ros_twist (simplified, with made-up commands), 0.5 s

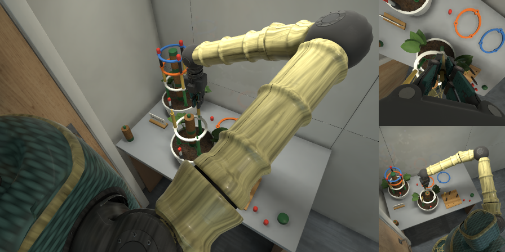R 706 -45 331, 0 0 -100, -5 -100 0, 11. Base. Camera 37 -346 1051, 56 30 -77, 37 -93 -10

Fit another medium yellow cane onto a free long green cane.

twist: {linear: {x: 0.000, y: 0.001, z: -0.040}, angular: {x: 0.00, y: 0.00, z: 0.00}}
gripper: {position: 0.000}
cmd_vel: {linear: {x: 0.000, y: 0.000}, angular: {z: 0.000}}
